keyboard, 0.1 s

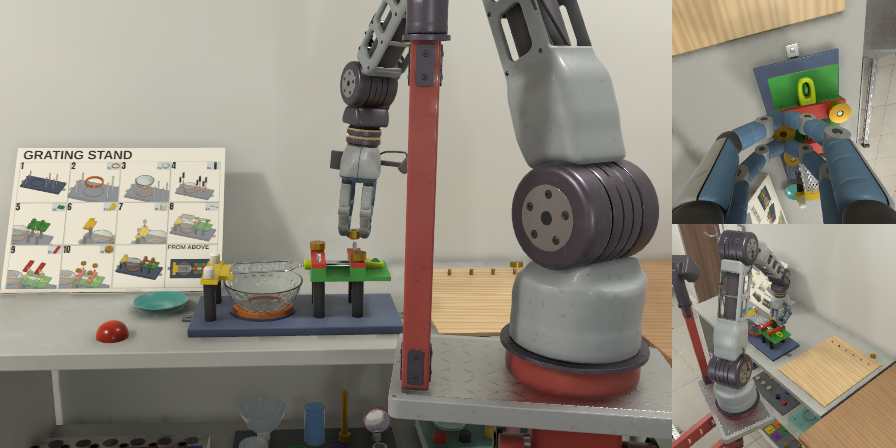R 34 289 1228, -8 100 1, -13 0 -99, 0, tips 19 -6 146, 18 6 145, -18 6 145, -18 -7 145. Base. Camera 1281, 0 22 97, 100 0 0

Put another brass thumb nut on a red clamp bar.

> f3
